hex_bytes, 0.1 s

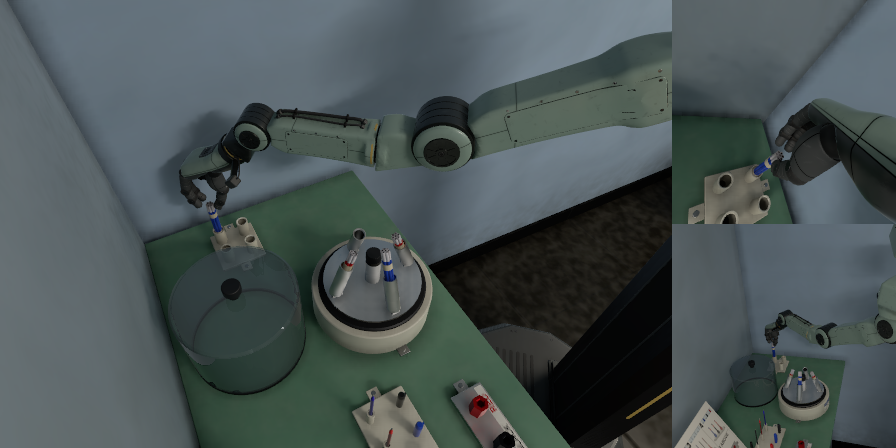R -303 716 694, -10 99 3, -96 -10 26, 24, tips 19 35 149, 31 78 150, 8 78 150, -13 49 80. Base. Camera 1669, -1 76 65, 100 2 0

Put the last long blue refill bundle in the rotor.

7FE7FB83B800800800DCD80080F8008007EC8008007ED800800800800800800800
